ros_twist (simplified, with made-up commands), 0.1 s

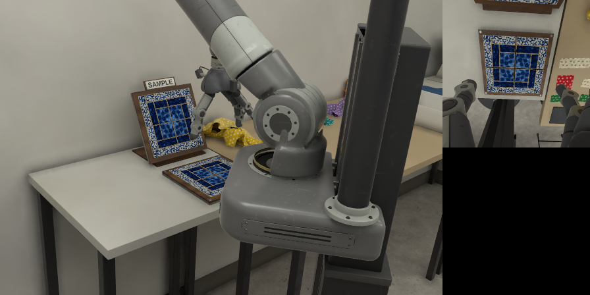R 272 -448 972, 0 -1 -100, -64 -77 1, 147, tips 0 -85 177, 30 125 157, 0 85 179, -30 125 157. Base. Camera 53 917 1482, 14 -91 -39, -98 -17 6

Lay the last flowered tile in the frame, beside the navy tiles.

twist: {linear: {x: 0.015, y: 0.005, z: 0.057}, angular: {x: 0.00, y: 0.00, z: 0.00}}
gripper: {position: 0.152}
thumb: {thumb_x: 0.000, thumb_y: 0.000, thumb_z: 0.000}
index: {index_x: 0.000, index_y: 0.000, index_z: 0.000}
middle: {middle_x: 0.000, middle_y: 0.000, middle_z: 0.000}
ring: {ring_x: 0.000, ring_y: 0.000, ring_z: 0.000}
cmd_vel: {linear: {x: 0.000, y: 0.000}, angular: {z: 0.00}}
